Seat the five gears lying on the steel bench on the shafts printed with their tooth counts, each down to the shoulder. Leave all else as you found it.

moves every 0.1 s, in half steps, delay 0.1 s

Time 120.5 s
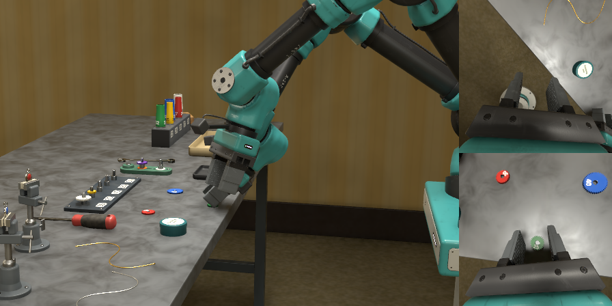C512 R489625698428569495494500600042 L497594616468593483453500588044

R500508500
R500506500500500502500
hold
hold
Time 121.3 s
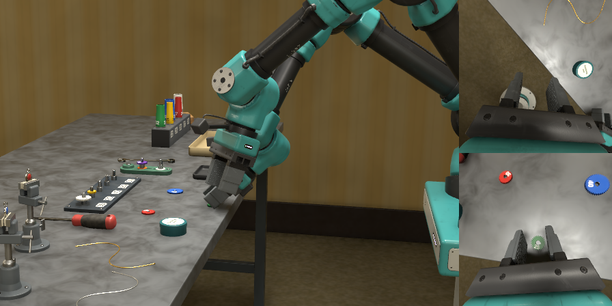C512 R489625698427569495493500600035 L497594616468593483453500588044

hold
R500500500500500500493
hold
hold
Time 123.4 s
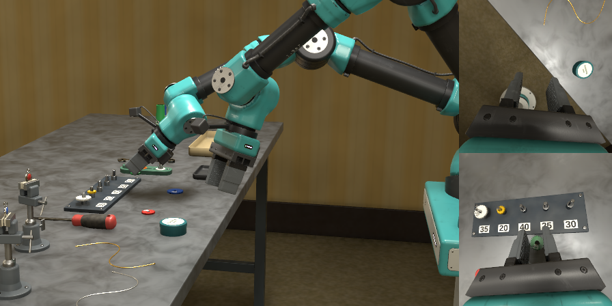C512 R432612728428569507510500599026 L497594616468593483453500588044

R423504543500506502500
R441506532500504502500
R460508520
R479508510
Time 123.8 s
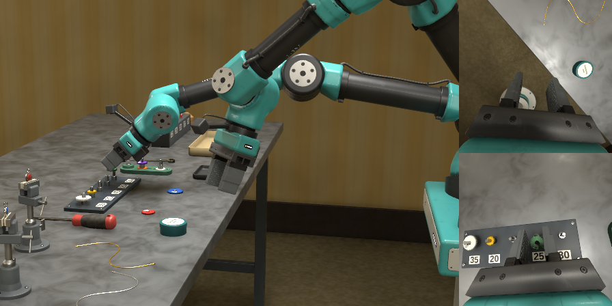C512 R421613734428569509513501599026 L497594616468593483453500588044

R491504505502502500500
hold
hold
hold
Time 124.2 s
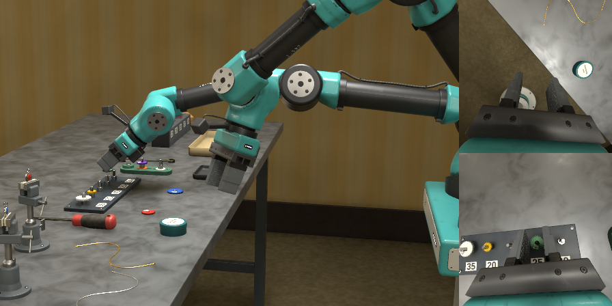C512 R420613735428569510513500599026 L497594616468593483453500588044

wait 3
R498504496
R499506492
R499508490
R499506492
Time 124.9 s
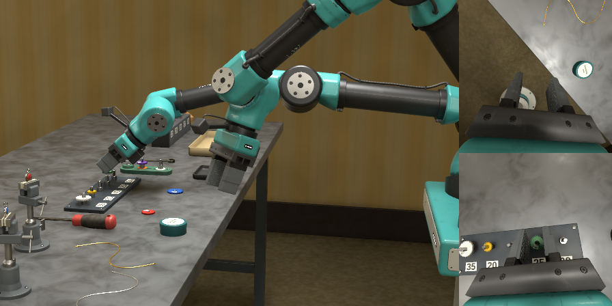C512 R419614733428569510513500599026 L497595616468593483453500588044

R498506496
R498504500
R500506500
R500508500
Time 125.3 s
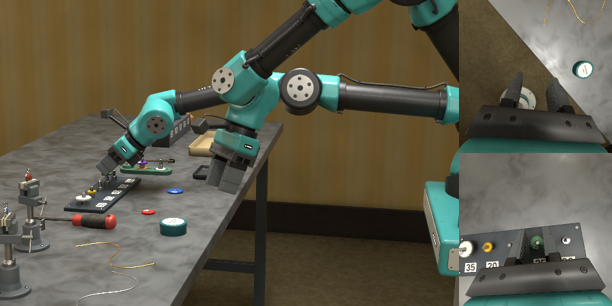C512 R419616733428569510513500599026 L497594616468593483453500588044

R500510500
R500512500
R500506500
hold
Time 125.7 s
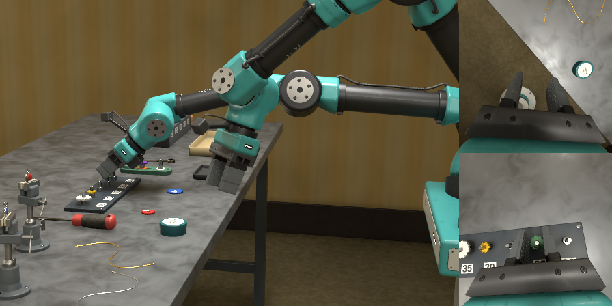C512 R419617733428569510513500599026 L497595616468593483453500588044

hold
R500506500
R500510500
R500510498
R500508500
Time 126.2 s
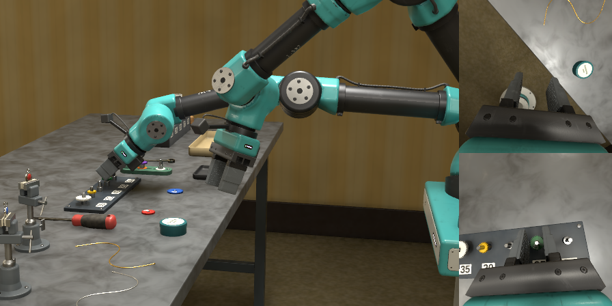C512 R419619733428569510513500599026 L497594616468593483453500588044

R500508500
R500506500
hold
hold
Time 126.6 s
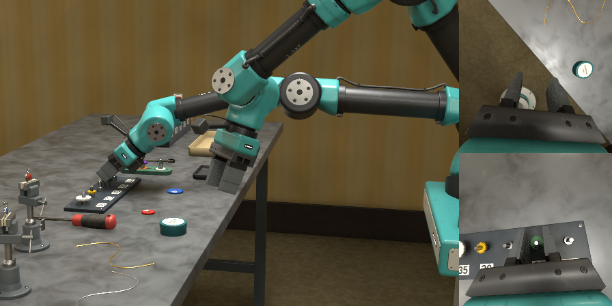C512 R419619733428568510513500599026 L497594616468593483453500588044

R500504500500500500532
R500502500
hold
hold
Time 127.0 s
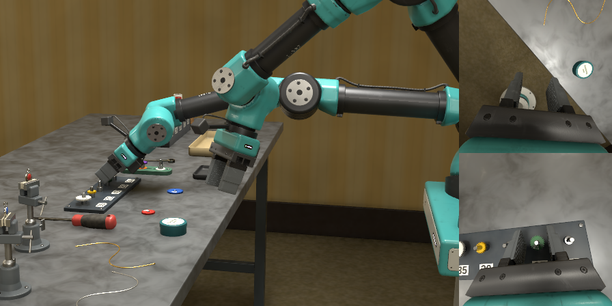C512 R419620733428568510513500599048 L497594616468593483453500588044

hold
hold
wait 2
R500484500
R504468498
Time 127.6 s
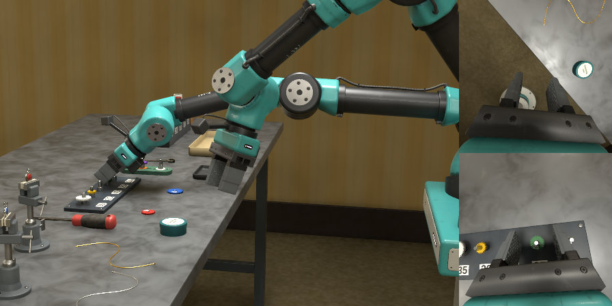C512 R419619733428568510514500599058 L497595616468593483453500588044

R522466496500498500500
R543472494500496502500
R561478492500494504500
R578490488500494502500
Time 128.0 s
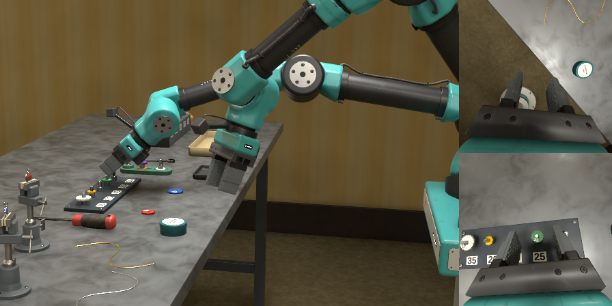C512 R428612732426567508511500599058 L497595616468593483453500588044

R590498487500494502500
R594500487500492502500
R590502489500492502500
R582504488500494502500
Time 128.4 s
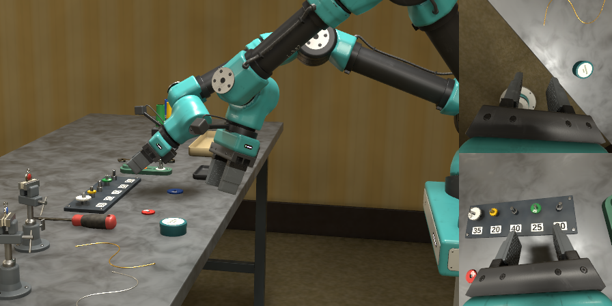C512 R448612730424565504505500600058 L497594616468593483453500588044

R573508489500496500500
R563518492502496500500
R551528493502496502500
R529526495
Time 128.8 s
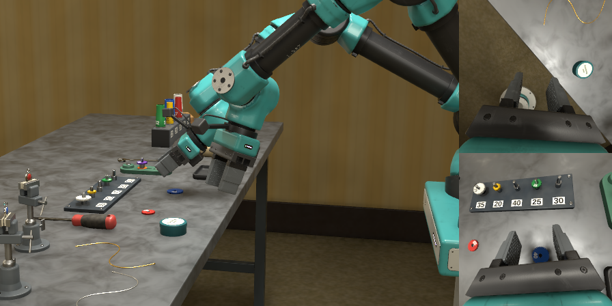C512 R461615728423564501501500600058 L497595616468593483453500588044

R512518497500498500500
R502514500
hold
hold
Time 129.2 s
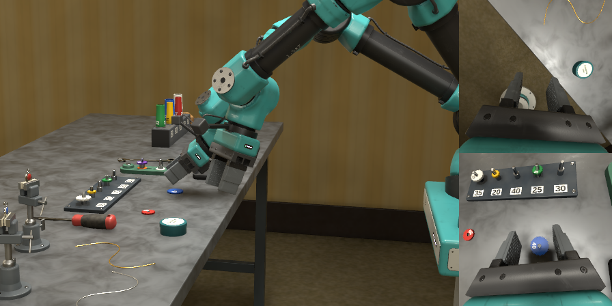C512 R463618727423564500500500600058 L497595616468593483453500588044

hold
R502512502
R504524502
R502528500
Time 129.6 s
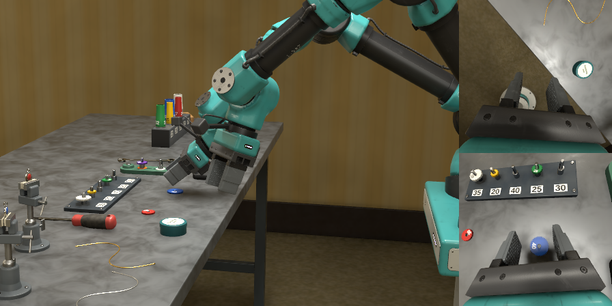C512 R463620728423564500500500600058 L497594616468593483453500588044

R502526500
R502522500
R500514500
R500506500
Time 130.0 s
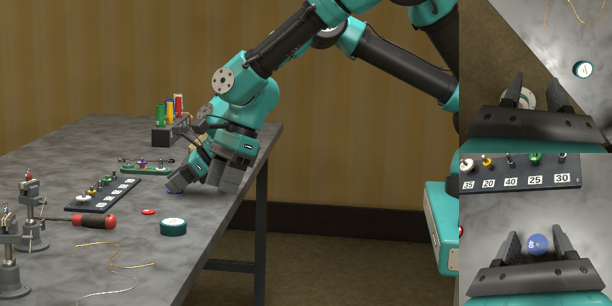C512 R463625728423564500500500600058 L497594616468593483453500588044

hold
hold
R500504500500500500493
R500502500
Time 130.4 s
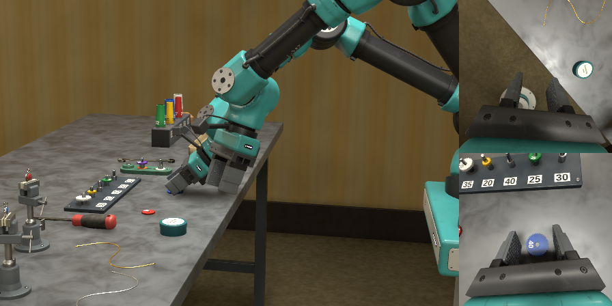C512 R463625728423563500500500600057 L497594616468593483453500588044

hold
R500502500500500500493
hold
R500502500500500500493
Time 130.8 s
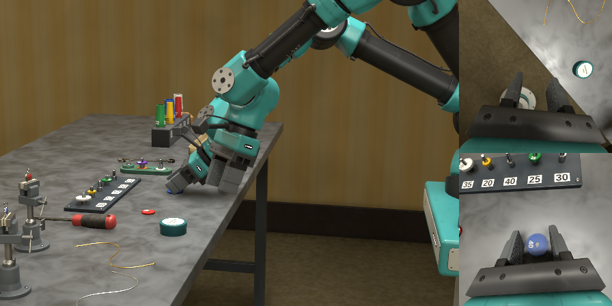C512 R463625728423563500500500600044 L497594616468593483453500588044

hold
R500502500500500498493
hold
R500502500500500500500
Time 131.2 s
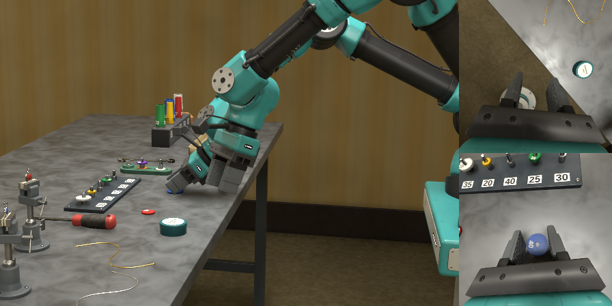C512 R463625728423564500500500600041 L497594616468593483453500588044

hold
hold
R500494500
R498482500
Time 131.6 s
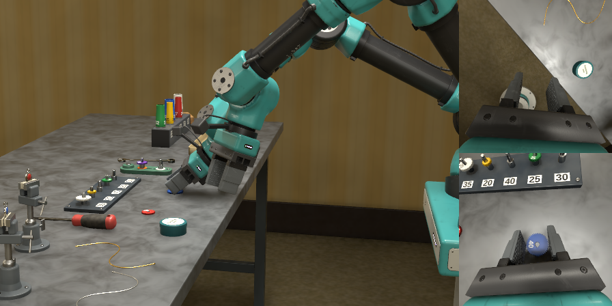C512 R464625728423564500500500600041 L497594616468593483453500588044

R494464499
R488452499500502500500
R468454495
R447458491500502500500
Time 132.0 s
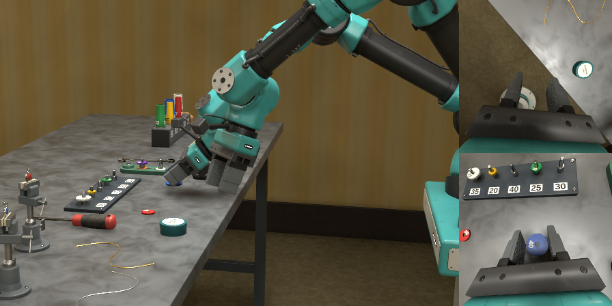C512 R460616727423564501501500600041 L497594616468593483453500588044

R431470489
R417484486
R411496485498500502500
R409500485498502502500
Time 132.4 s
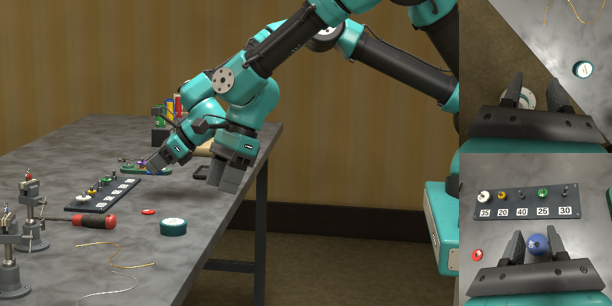C512 R446612724423564502503500600041 L497594616468593483453500588044

R407500485
R405502485500502502500
R415504488
R431506487
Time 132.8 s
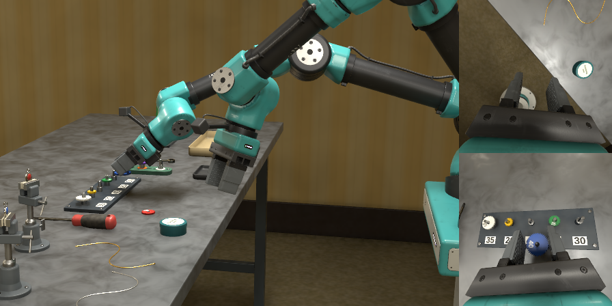C512 R426611721423564503504500600041 L497594616468593483453500588044

R453506491
R472510495
R486510499
R494504499500502500500
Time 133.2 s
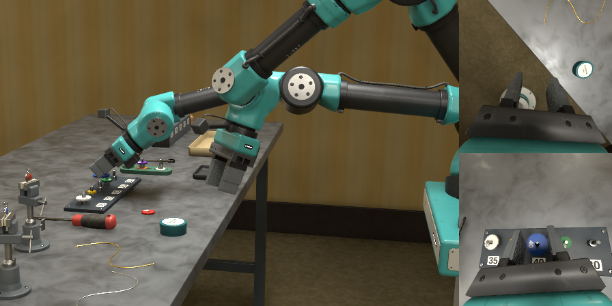C512 R417613719423564503504500600041 L497595616468593483453500588044

hold
hold
hold
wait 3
R500504500
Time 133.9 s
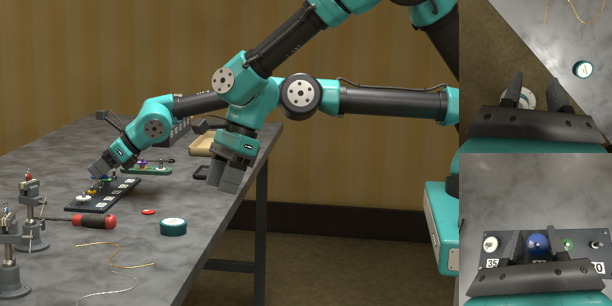C512 R416613719423564504505500600041 L497594616468593483453500588044

R500508498
R500510498
R500508500
R500508502
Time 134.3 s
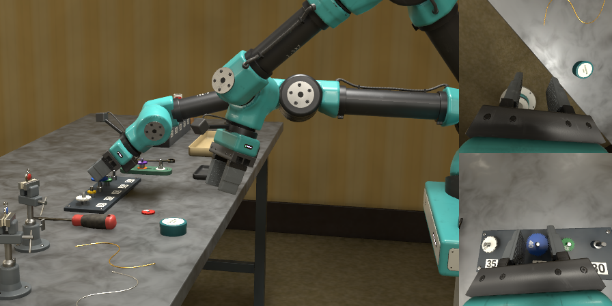C512 R416615719423564504505500600041 L497594616468593483453500588044

R500508500
R500510498
R500512498
hold
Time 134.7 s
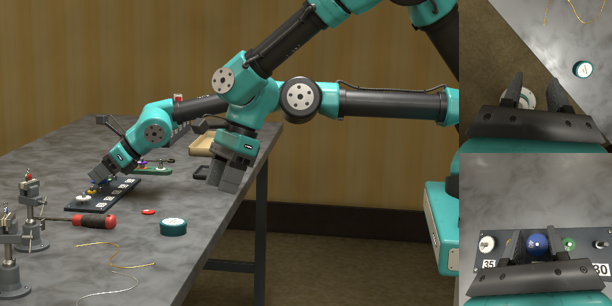C512 R416617719423564504505500600041 L497594616468593483453500588044

hold
hold
R500504500
R500508500
R500510498
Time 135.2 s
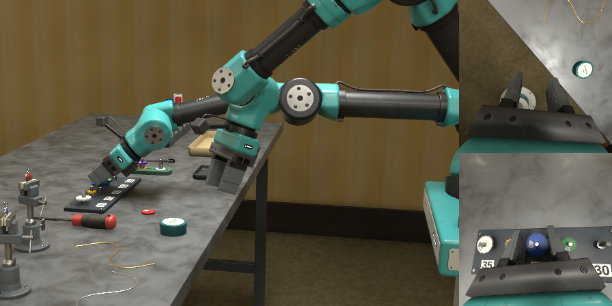C512 R416618719423564504505500600041 L497595616468593483453500588044

R500508498
hold
R500504500
hold
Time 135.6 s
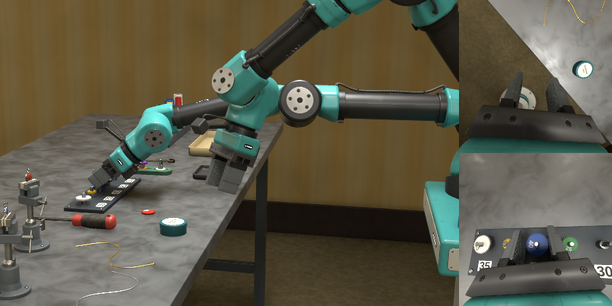C512 R416619719423564504505500600041 L497594616468593483453500588044

hold
R500502498500500500510
R500502498500500500508
hold
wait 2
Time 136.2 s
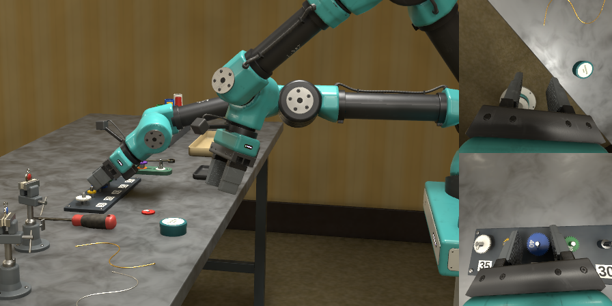C512 R416619719423564504505500600049 L497594616468593483453500588044

hold
R500482502
R502466498500502500500
R513464487500512498500
R527476475500524498500
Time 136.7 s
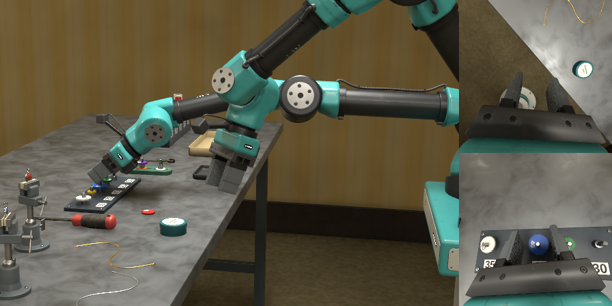C512 R418614717424564508511500599049 L497595616468593483453500588044

R536484465500532498500
R542492458500536496500
R545498454500538496500
R547498456500538498500
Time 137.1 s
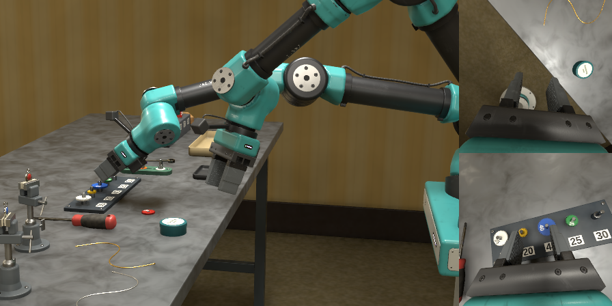C512 R426612709429565525534500594049 L497594616468593483453500588044

R547500456498538498500
R547500454498538496500
R547502454500538496500
R547502454500540496500
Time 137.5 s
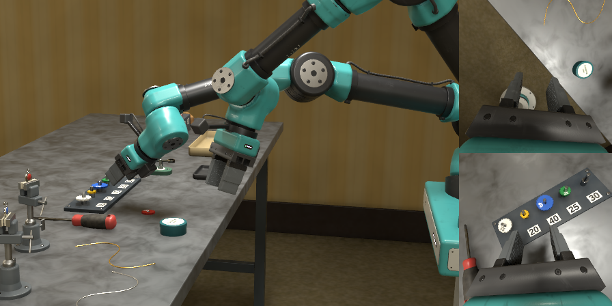C512 R438612699441567545561500579049 L497594616468593483453500588044

R547502456498538498500
R549504455498538498500
R549508455498538498500
R545518456498536496500
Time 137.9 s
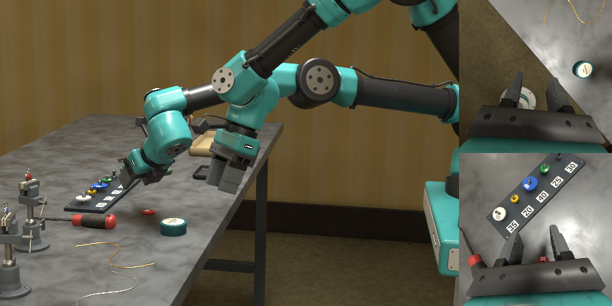C512 R447612691454568557579501562049 L497595616468593483453500588044

R535522467498532496500
R524526480498524498500
R513524489500516500500
R507514495500510500500
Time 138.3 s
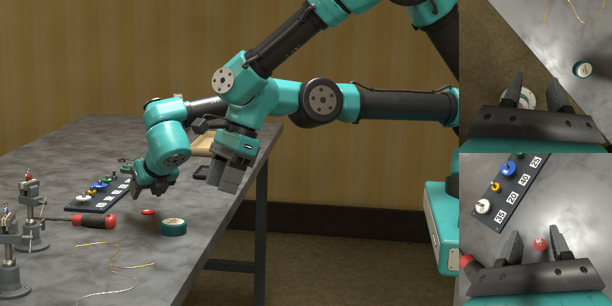C512 R452617685467569564589500546049 L497594616468593483453500588044

R502508500
hold
hold
hold
R500512500
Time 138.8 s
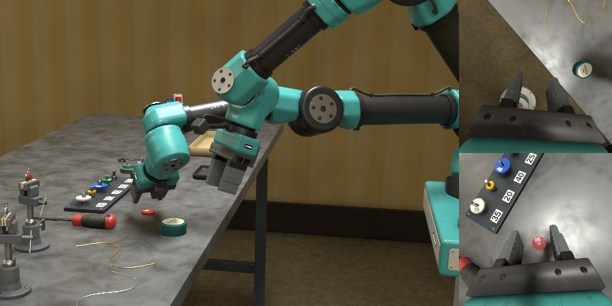C512 R453618685468569565590500544049 L497594616468593483453500588044

R500526502500502500500
R500530502
R500526500
R500520500
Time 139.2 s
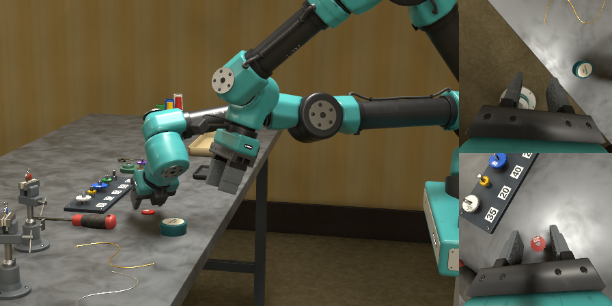C512 R452623686469569565590500543049 L497594616468593483453500588044

R500516500
hold
hold
R500504502500500500493
R500502502
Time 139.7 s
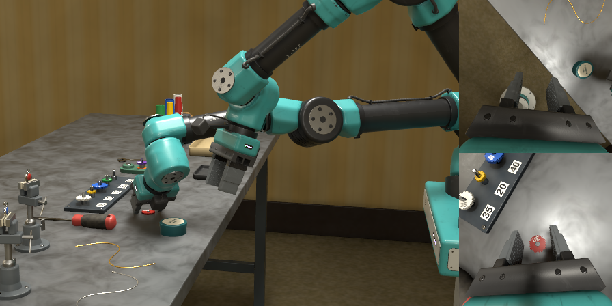C512 R453625686468569565590500543044 L497594616468593483453500588044

R500502502500500500493
hold
R500502502500500500493
hold
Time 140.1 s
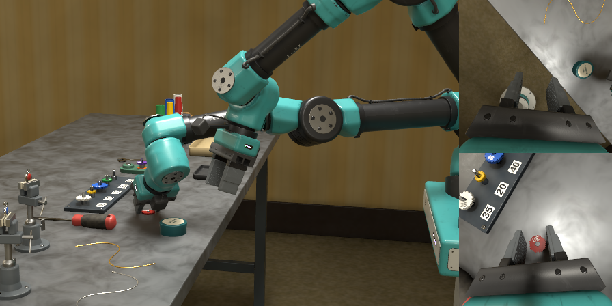C512 R453625686469569565590500543033 L497594616468593483453500588044

R500502500500500500493
hold
R500502500500500500493
R500502500500500500504
hold
R500500500
R500492500
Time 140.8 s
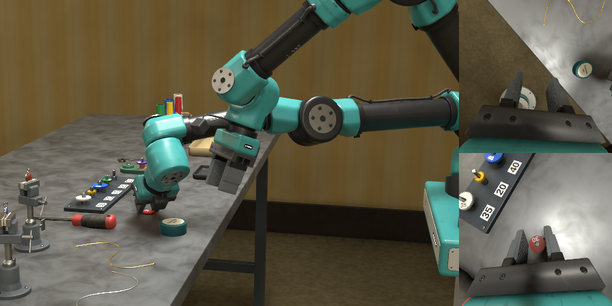C512 R453625686469569565590500543031 L497595616468593483453500588044

R498482502500496500500
R495464506500488500500
R491452513498480500500
R481448534498472500500
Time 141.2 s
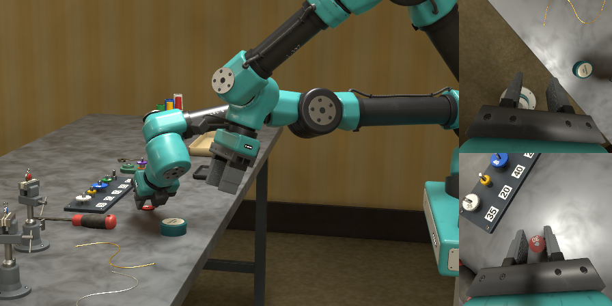C512 R452618687463569562586500551031 L497594616468593483453500588044

R470456559500466498500
R462474577500464500500
R458490582498462500500
R458500582500462500500
